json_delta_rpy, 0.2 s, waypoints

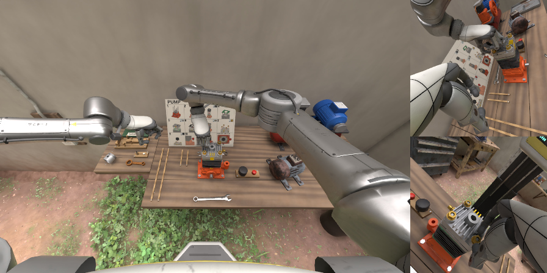R 588 7 218, 0 0 -100, -98 -22 0, 11, tips 17 31 122, 18 70 124, 7 47 80, -11 43 71. L 549 235 278, 0 0 -100, -61 79 0, 13, tips 16 -30 122, 18 -72 123, 7 -47 80, -11 -43 71. Base. Head 0 49. Camera 135 3 781, 66 0 -75, 0 -100 0

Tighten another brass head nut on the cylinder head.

{"right": {"position": {"x": 0.6, "y": 0.0, "z": -0.1}, "rotation": {"roll": 0.0, "pitch": 0.1, "yaw": -1.0}, "grip": 0.09, "thumb": {"thumb_x": 0.0, "thumb_y": 1.0, "thumb_z": 0.0}, "index": {"index_x": -0.1, "index_y": -1.2, "index_z": -0.2}, "middle": {"middle_x": -0.1, "middle_y": -0.1, "middle_z": 0.8}, "ring": {"ring_x": 0.0, "ring_y": 0.0, "ring_z": 0.1}}, "left": {"position": {"x": 0.1, "y": -0.4, "z": 0.2}, "thumb": {"thumb_x": -0.1, "thumb_y": 0.7, "thumb_z": 0.0}, "index": {"index_x": -0.4, "index_y": 0.3, "index_z": -0.1}, "middle": {"middle_x": -0.8, "middle_y": -0.3, "middle_z": 0.5}, "ring": {"ring_x": 0.0, "ring_y": 0.0, "ring_z": 0.1}}}
